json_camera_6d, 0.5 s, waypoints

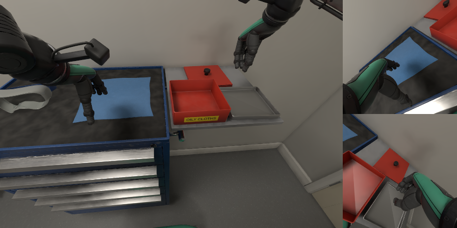R 231 -158 449, 1 83 56, -9 -56 83, 22, tips 15 27 125, 21 64 126, 4 65 125, -12 65 122, -27 69 110. L -201 -27 373, -1 70 71, 10 71 -70, 96, tips 15 12 123, 21 -106 124, 4 -106 125, -13 -107 122, -28 -104 102. Base. Head -6 39. Camera 1306, 1 -70 -71
{"right": {"position": [0.231, -0.158, 0.449], "rotation": [-0.996, 0.057, -0.073, -0.093, -0.555, 0.827], "gripper": 0.022, "thumb": [0.015, 0.027, 0.125], "index": [0.021, 0.064, 0.126], "middle": [0.004, 0.065, 0.125], "ring": [-0.012, 0.065, 0.122], "little": [-0.027, 0.069, 0.110]}, "left": {"position": [-0.201, -0.027, 0.373], "rotation": [0.995, -0.060, 0.075, 0.096, 0.711, -0.697], "gripper": 0.096, "thumb": [0.015, 0.012, 0.123], "index": [0.021, -0.106, 0.124], "middle": [0.004, -0.106, 0.125], "ring": [-0.013, -0.107, 0.122], "little": [-0.028, -0.104, 0.102]}, "base": [0.000, 0.000, 0.000], "head": [-0.096, 0.679]}

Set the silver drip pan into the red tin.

{"right": {"position": [0.255, -0.149, 0.520], "rotation": [-0.996, 0.058, -0.068, -0.088, -0.520, 0.849], "gripper": 0.008, "thumb": [0.016, 0.035, 0.123], "index": [0.021, 0.061, 0.125], "middle": [0.004, 0.062, 0.125], "ring": [-0.012, 0.064, 0.122], "little": [-0.027, 0.066, 0.110]}, "left": {"position": [-0.201, -0.027, 0.372], "rotation": [0.995, -0.060, 0.075, 0.096, 0.711, -0.697], "gripper": 0.096, "thumb": [0.015, 0.012, 0.123], "index": [0.021, -0.106, 0.124], "middle": [0.004, -0.106, 0.125], "ring": [-0.013, -0.107, 0.122], "little": [-0.028, -0.104, 0.102]}, "base": [0.000, 0.000, 0.000], "head": [-0.096, 0.678]}
